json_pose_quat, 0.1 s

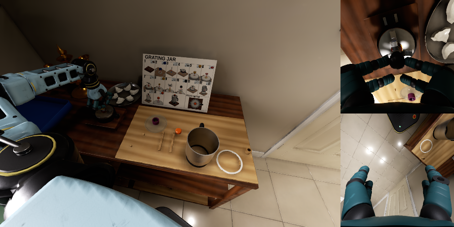R 365 -298 480, 0 0 -100, 48 88 0, 112, tips 19 -66 131, 19 66 131, -19 66 131, -19 -66 131. L 347 605 115, 0 0 -100, 99 13 0, 21, tips 19 18 109, 19 -19 109, -19 -13 106, -19 13 106. Base. Head 33 49. Camera 118 43 626, 55 36 -75, 54 -84 0
{"right": {"position": [0.365, -0.298, 0.480], "rotation": [0.002, 0.248, 0.969, 0.000], "gripper": 0.112, "thumb": [0.019, -0.066, 0.131], "index": [0.019, 0.066, 0.131], "middle": [-0.019, 0.066, 0.131], "ring": [-0.019, -0.066, 0.131]}, "left": {"position": [0.347, 0.605, 0.115], "rotation": [0.000, 0.660, 0.751, -0.003], "gripper": 0.021, "thumb": [0.019, 0.018, 0.109], "index": [0.019, -0.019, 0.109], "middle": [-0.019, -0.013, 0.106], "ring": [-0.019, 0.013, 0.106]}, "base": [0.000, 0.000, 0.000], "head": [0.573, 0.851]}

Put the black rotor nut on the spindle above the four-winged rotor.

{"right": {"rotation": [0.001, 0.248, 0.969, 0.000]}, "left": {"position": [0.335, 0.606, 0.114], "rotation": [-0.001, 0.869, 0.495, -0.003], "gripper": 0.006, "thumb": [0.019, 0.015, 0.107], "index": [0.019, -0.013, 0.105]}}
